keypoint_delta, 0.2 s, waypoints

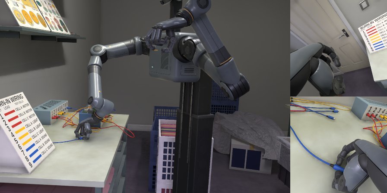R -316 489 1547, -18 94 -28, -74 6 67, 5, tips 18 30 107, 25 58 109, 6 45 64, -14 43 57. L 46 10 1079, -19 98 -7, 92 20 35, 10, tips 18 -28 107, 26 -65 109, 6 -44 75, -13 -40 67. Base. Camera 1307, 1 16 99, 100 -4 0

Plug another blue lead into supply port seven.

R499501500510499492492500510t499491502i501510500m500500506r500497507 L500500500504501502496499499t500500499i500499500m500500500r500499500 B500500500
